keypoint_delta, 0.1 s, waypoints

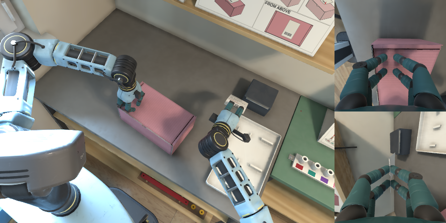R 281 754 430, 51 38 77, -21 92 -32, 0, tips 18 -6 130, 19 5 131, -19 6 130, -19 -5 131. L -93 819 479, 3 100 4, 59 -5 81, 11, tips 19 14 131, 19 -14 131, -19 -14 131, -19 13 131. Base. Camera 940, 5 88 48, 100 -5 0

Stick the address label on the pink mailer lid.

R471494487491502506489510501t500512494i500482490m500484491r500519489 L504488504502501504497501497t500500501i500500500m500500500r500500500 B501500500
